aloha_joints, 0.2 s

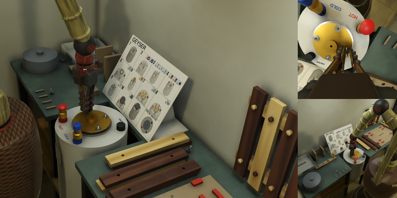R joints -18 4 45 110 -1 22 168, 413 125 68, -1 -1 -100, -51 86 0, 15. Torso joints 262. Base. Camera 5 -1181 986, 40 75 -54, 90 -43 7
[-0.315, 0.063, 0.777, 1.918, -0.010, 0.388, 2.927, 0.11, 0.262, 0.000, 0.000, 0.000]

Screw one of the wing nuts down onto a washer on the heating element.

[-0.315, 0.067, 0.778, 1.915, -0.013, 0.386, 2.929, 0.22, 0.262, 0.000, 0.000, 0.000]
